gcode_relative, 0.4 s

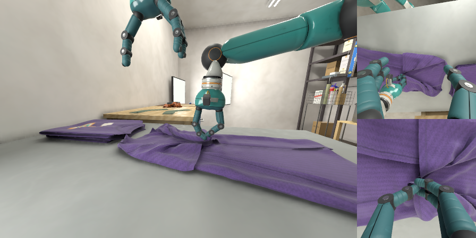R 464 -299 47, 4 4 -100, 72 70 5, 0, tips 0 -2 140, 12 4 143, -12 5 144. L 444 -119 259, -14 6 -99, 76 65 -6, 115, tips 0 67 145, 12 -65 146, -12 -65 147. Base. Head -28 10. Camera 178 -44 168, 87 -46 -17, -47 -88 0

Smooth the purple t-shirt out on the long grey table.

T1 G91 G1 X-4.4 Y8.8 Z-9.6
